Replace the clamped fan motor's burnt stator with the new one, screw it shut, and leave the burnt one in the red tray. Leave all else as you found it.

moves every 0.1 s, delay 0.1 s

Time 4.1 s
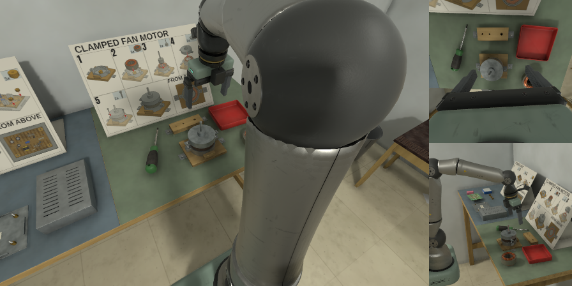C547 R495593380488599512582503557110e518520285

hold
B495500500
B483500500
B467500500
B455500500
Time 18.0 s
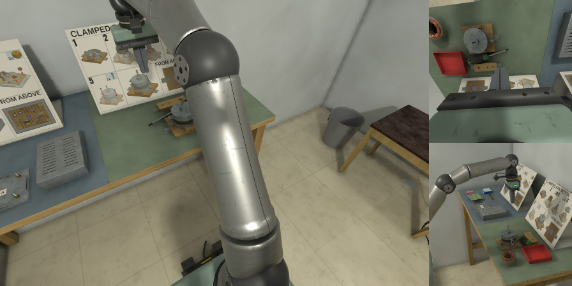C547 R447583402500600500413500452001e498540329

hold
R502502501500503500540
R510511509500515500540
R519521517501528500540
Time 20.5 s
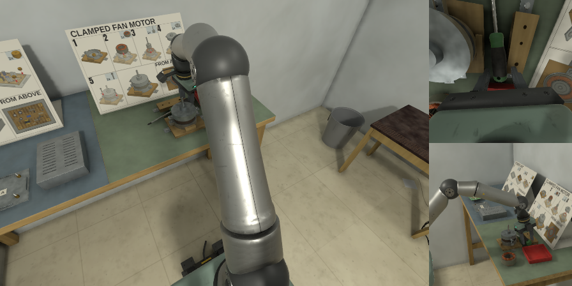C547 R472630426495599513436487576047e503545336

hold
R500500501500500500460
R500500501500500500460
R500500500500500500464
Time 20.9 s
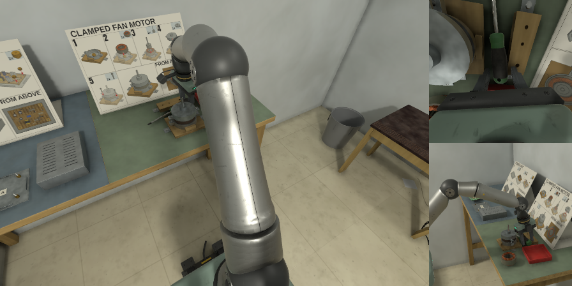C547 R472631426495599513436487576036e502545336

hold
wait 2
R499485500
R499470500
R499464498500501500500
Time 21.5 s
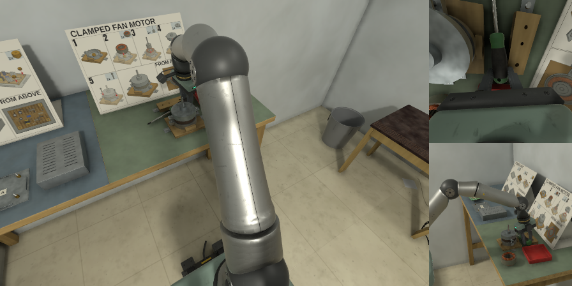C547 R472628426495599513436487576033e503544335

R496465494499504500500
R486472479497515501500e497489485
R476483465495527502500
R469493456494534502500
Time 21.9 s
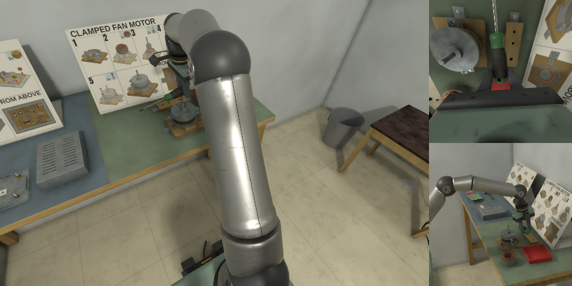C547 R469614421496599512445488582033e502540330

R466500452494538502500
R466505451495539501500
R466507452495538501500
R466509452495538501500
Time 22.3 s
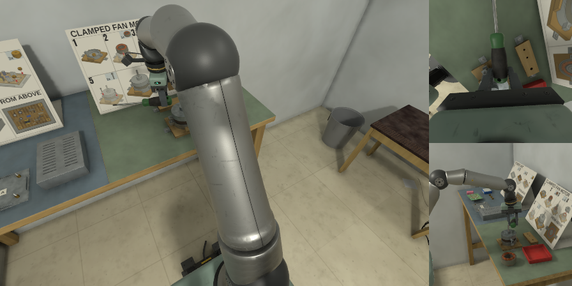C547 R455613401498600506498494600033e496534318

R468510454496537500500
R476513465498528500500
R485518479499517500500
R493523491499508500500
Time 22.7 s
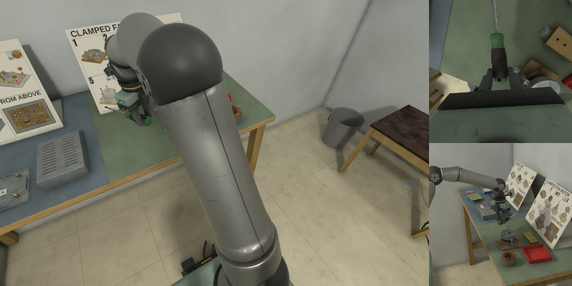C547 R442618382500600501548499588033e490532310

R498526497
R500524500
R500520501500500501521
R500513500
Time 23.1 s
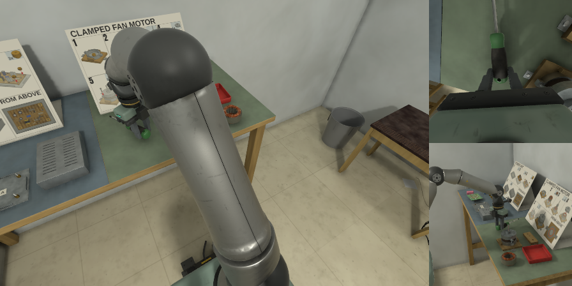C547 R440629379500600500554500584033e487533311

hold
hold
hold
hold
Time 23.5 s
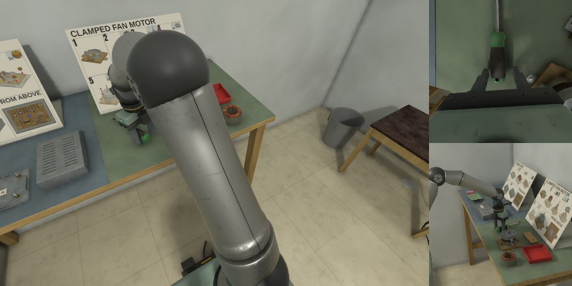C547 R440632379500600500554500584054e487534312

hold
hold
hold
R500488500503498503500
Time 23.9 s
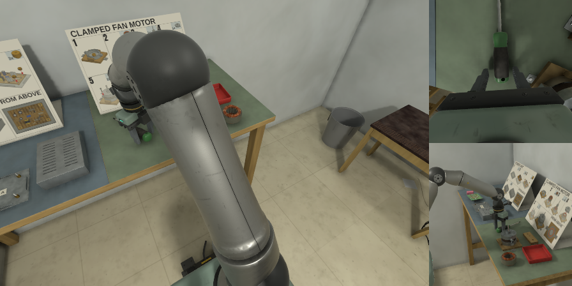C547 R440632379500600500554500584054e487534312

R500478500506496508500
R500483499508489516500
R499494499509481521500
R500497497509479523500
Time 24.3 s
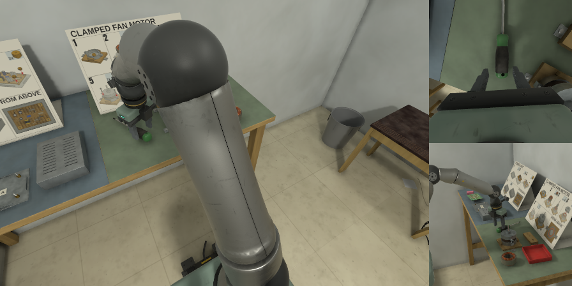C547 R440626379486599507546500589054e494529307

R499497496508480524500
R500496497507487525500
R500495498507496526500
R501495499506505522500e524496498
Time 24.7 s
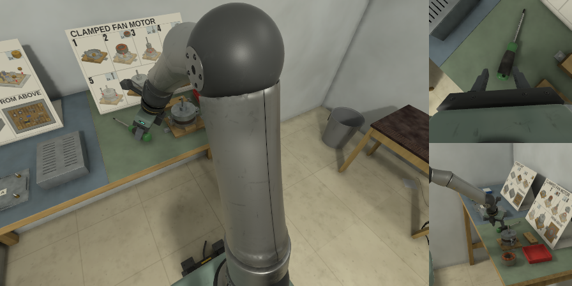C547 R439624377449585510520500598054e507526305

R501496501505513516500
R501497502504517513500
R501497502504517511500
R502497503504517509500
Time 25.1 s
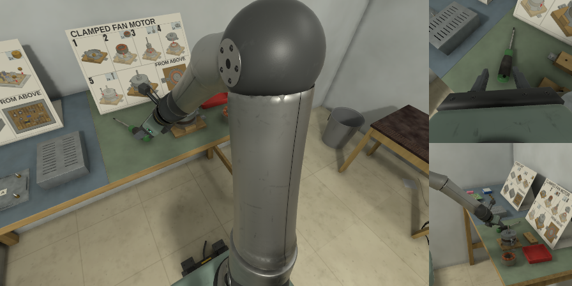C547 R440623378431567527536499593054e515524302

R502498503504517508500
R502499503503512505500
R501499502502505502500
R500499501
